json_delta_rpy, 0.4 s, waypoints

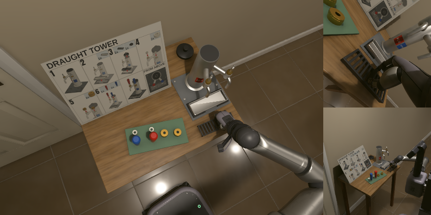R 421 -328 834, -2 -11 -99, 99 -17 0, 10, tips 13 23 104, 13 55 105, 5 37 53, -8 35 48. Base. Camera 404 31 1668, 23 -22 -95, -54 -84 7

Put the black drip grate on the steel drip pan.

{"arm": {"position": {"x": 41.2, "y": -13.3, "z": 30.9}, "rotation": {"roll": 0.1, "pitch": -0.1, "yaw": 1.2}, "grip": 0.00, "thumb": {"thumb_x": 2.0, "thumb_y": 13.0, "thumb_z": -3.0}, "index": {"index_x": 1.8, "index_y": -11.7, "index_z": -3.7}, "middle": {"middle_x": 0.0, "middle_y": 0.2, "middle_z": -0.5}, "ring": {"ring_x": 0.0, "ring_y": 1.2, "ring_z": -1.3}}, "base": {"forward": -0.1, "left": -0.1, "turn_left": 0.0}}
